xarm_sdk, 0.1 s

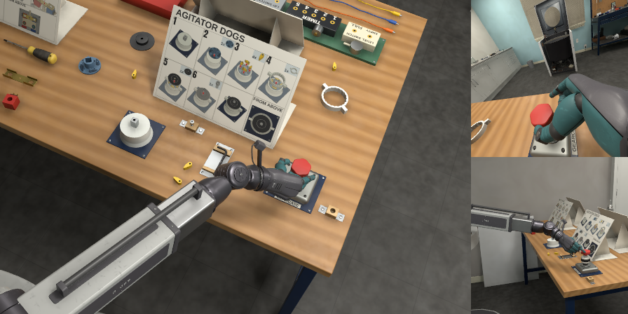R 789 -197 137, 83 2 -56, 2 -100 -2, 40, tips 15 7 122, 15 88 122, 6 36 86, -8 30 76, -18 31 68. Camera 64 -391 1377, 45 25 -86, 58 -81 7
arm.set_servo_cartesian([788.6, -197.1, 137.2, -178.3, -55.9, -0.6])
arm.set_gripper_position(368)
arm.move_thumb(15.2, 6.6, 121.9)
arm.move_index(15.0, 87.8, 122.4)
arm.move_middle(6.1, 36.0, 85.6)
arm.move_ring(-8.3, 30.1, 75.9)
arm.move_little(-18.2, 31.0, 68.5)

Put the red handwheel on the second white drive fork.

arm.set_servo_cartesian([754.8, -197.7, 170.4, -178.3, -56.0, -0.5])
arm.set_gripper_position(370)
arm.move_thumb(15.1, 6.8, 121.9)
arm.move_index(14.8, 87.9, 122.6)
arm.move_middle(6.0, 36.2, 85.7)
arm.move_ring(-8.3, 31.1, 77.9)
arm.move_little(-18.2, 32.0, 70.5)
